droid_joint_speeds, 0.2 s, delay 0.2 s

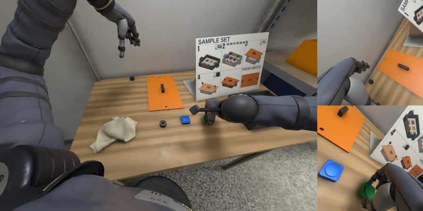R joints 108 36 -109 130 57 -76 84, 459 -89 26, 5 -13 -99, 97 25 2, 21, tips 15 21 124, 15 71 125, 7 44 71, -10 40 63, -21 39 57. L joints 103 58 -59 108 81 -104 46, 494 278 266, 0 0 -100, -100 0 0, 96, tips 15 12 123, 21 -106 124, 4 -106 125, -13 -107 122, -28 -104 102. Torso joints 566. Base. Head 20 49. Camera 124 27 425, 62 23 -75, 34 -94 0

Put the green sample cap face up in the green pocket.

[0.37, 0.57, 0.10, -0.05, 0.49, 0.19, -0.81, 0.93, 0.000, -0.013, 0.006, -0.002, 0.005, 0.001, 0.000, 0.000, -0.014, 0.000, 0.000, -0.006, -0.003, 0.000, -0.008, 0.00, -0.02, -0.01, -0.01, -0.01, -0.01, 0.01, 0.00, 0.000, 0.000, 0.000, 0.000, 0.000, 0.000, 0.000, 0.000, 0.000, 0.000, 0.000, 0.000, 0.000, 0.000, 0.000, 0.000, 0.000, 0.000, 0.00, 0.00, 0.00]
